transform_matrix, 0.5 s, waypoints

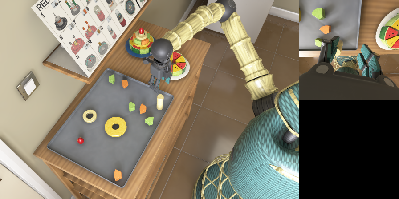R 595 -188 999, -1 -2 -100, -51 -86 2, 64. Camera 481 570 2036, 11 -53 -84, -97 -22 1
matrix: 0.857 -0.515 -0.007 0.595 -0.515 -0.857 -0.020 -0.188 0.004 0.021 -1.000 0.999; gripper: 0.064

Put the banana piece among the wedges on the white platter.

matrix: 0.825 -0.565 -0.005 0.582 -0.565 -0.825 -0.013 -0.140 0.003 0.013 -1.000 0.993
